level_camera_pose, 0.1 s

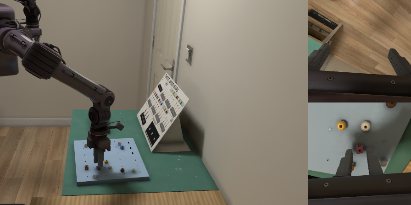R -162 712 1141, 0 100 0, 55 0 -83, 25. L -643 444 1841, 0 100 0, -61 0 79, 110. Base. Camera 764, 3 36 93, 100 -8 0
R460678535500600500555500417025 L339611710500600500439500579110 B500500500

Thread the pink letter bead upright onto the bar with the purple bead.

hold
